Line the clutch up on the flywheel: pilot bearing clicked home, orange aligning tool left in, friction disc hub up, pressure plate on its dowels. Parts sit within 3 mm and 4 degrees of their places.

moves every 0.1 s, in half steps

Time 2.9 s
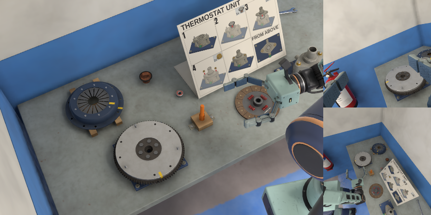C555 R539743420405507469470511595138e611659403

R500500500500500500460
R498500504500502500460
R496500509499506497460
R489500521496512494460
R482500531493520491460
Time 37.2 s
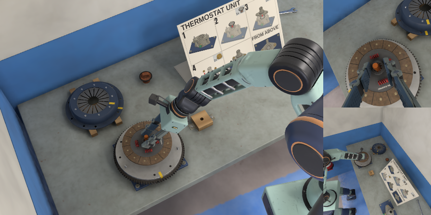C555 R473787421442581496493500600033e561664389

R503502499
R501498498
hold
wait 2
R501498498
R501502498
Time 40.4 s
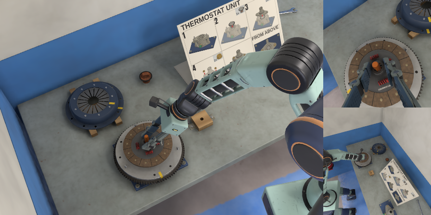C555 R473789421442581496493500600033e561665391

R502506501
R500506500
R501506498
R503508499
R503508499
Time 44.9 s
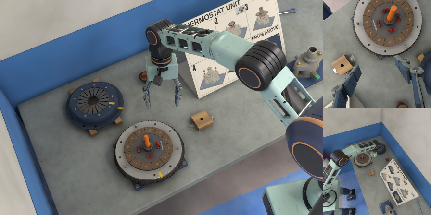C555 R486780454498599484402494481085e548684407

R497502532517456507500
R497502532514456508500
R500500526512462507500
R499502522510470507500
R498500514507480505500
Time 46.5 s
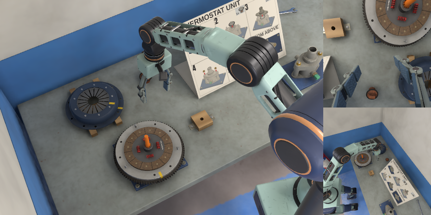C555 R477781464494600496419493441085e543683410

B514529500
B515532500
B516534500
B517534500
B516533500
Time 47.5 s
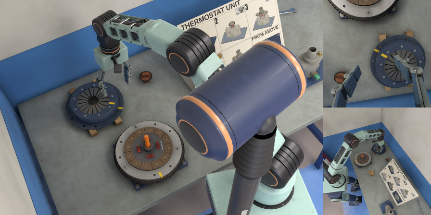C555 R442781474495600496419493441085e508683419

B504508500
hold
hold
hold
hold
hold
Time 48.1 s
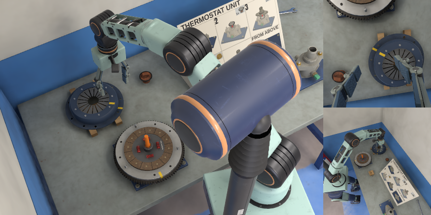C555 R441781474495600496419493441085e506683420

R494506504
R487512510
R476524520
R467530527
R464534528
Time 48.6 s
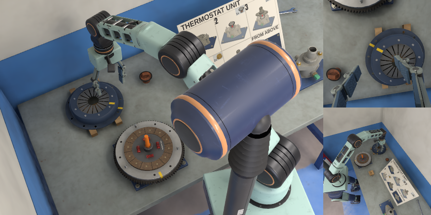C555 R436785478495600496419493441085e502690423

R466534529
R475526522
R483516514
R491506505
hold
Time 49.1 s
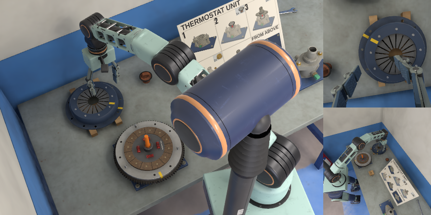C555 R430791483495600496419493441085e497701428

hold
R497504501
R496510500
R496518498500498500500
R494526498500496500500
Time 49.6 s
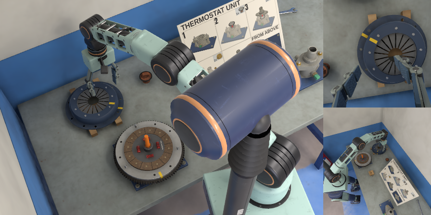C555 R430793483495600496420493441085e497702428

R496530498
R496530498500498500500
R498530499
R500530500
R500526500
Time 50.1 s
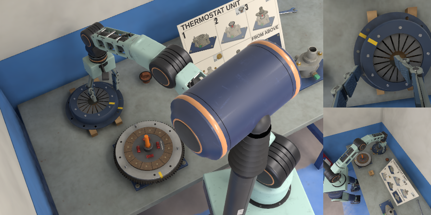C555 R429802482495600496421493439085e495707429

R500518500
R500514500
R500508500
R500504500
hold
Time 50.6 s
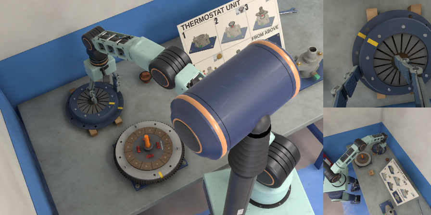C555 R429805482495600496421493439085e495708429

hold
hold
R500500500500500500460
R500500500500500500460
R500500500500500500460
R500500500500500500460
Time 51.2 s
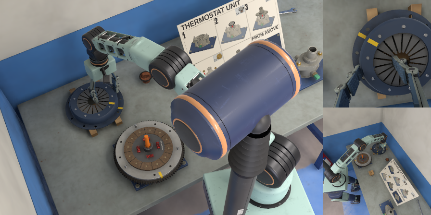C555 R429805482495600496420494440075e495708429

R500500500499500502490
R500500500499498502490
R498500499499498502490
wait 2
R500498500
R500496500
R500494500
R500488500
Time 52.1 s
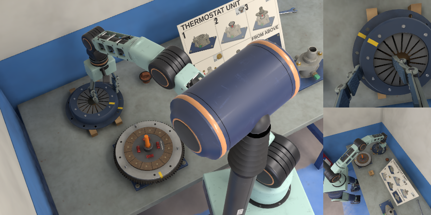C555 R429805482495600496420494440075e495708429

R500482500
R500476500
R498470499
R498466499
R498468499
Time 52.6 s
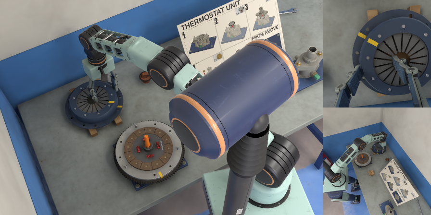C555 R429803482497600497421496439075e494707428

R502462501494500508500
hold
R500476500
hold
hold
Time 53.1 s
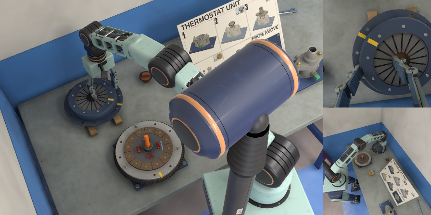C555 R429800483496600497421495439075e495705428

hold
R501486498494500508500
hold
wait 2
R503486499
R503484499
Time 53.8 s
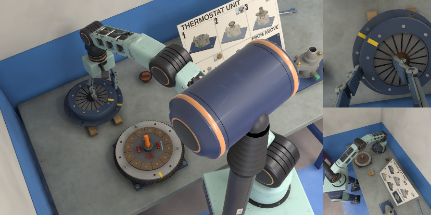C555 R429800482495600496421494439075e496705429

hold
R503484499
hold
hold
R501482498
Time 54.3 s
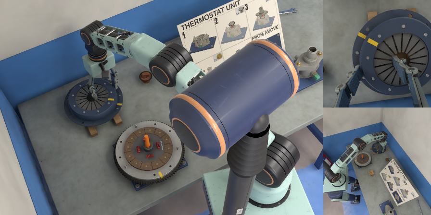C555 R429799482495600496421494439075e496705429

R502478496
R504470495497502507500
R510462491495504507500
R519454482495508507500
R526450474495510507500
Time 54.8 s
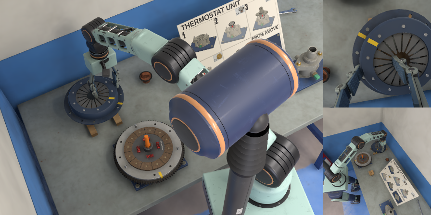C555 R432793480494600496418493443075e498698427

R537444464496514505500
R546440454496520505500
R554438445496524505500
R560438441495524507500
R562440442493524506500
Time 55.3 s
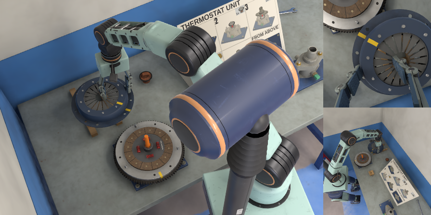C555 R446781466493600498408493462075e508677414

R560440441494526504500
R560440441496526505500
R561440439496526505500
R563442440496526505500
R560446441498526506500
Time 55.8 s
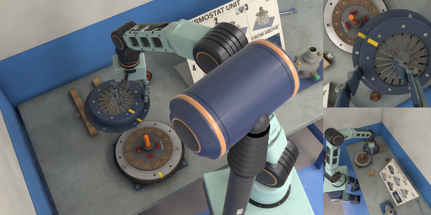C555 R462770449493600498401493488075e523661399

R562454437498526506500
R558462436498524506500
R558474436498524506500
R557484433498524506500
R555498432498524506500
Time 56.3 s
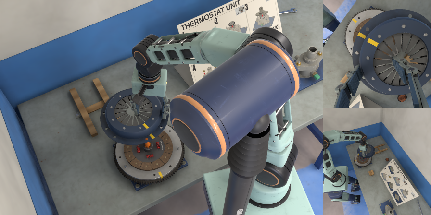C555 R478766431493600500401493514075e542652386

R551506433498524506500
R544512443498520506500
R536516452498516506500
R527518464499510506500
R520516474501508507500
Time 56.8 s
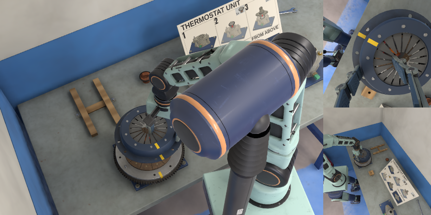C555 R488773417494600500405494530075e551650380

R513512486
R504506495501502507500
R500502500
R500496500
hold
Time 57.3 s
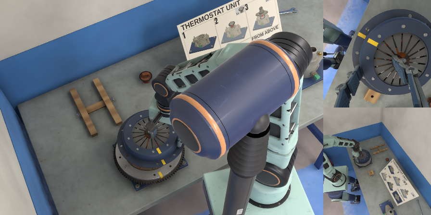C555 R489777416494600499405494532075e550650380

hold
R500488500
R500488500504500506500
R500488500506500507500
hold
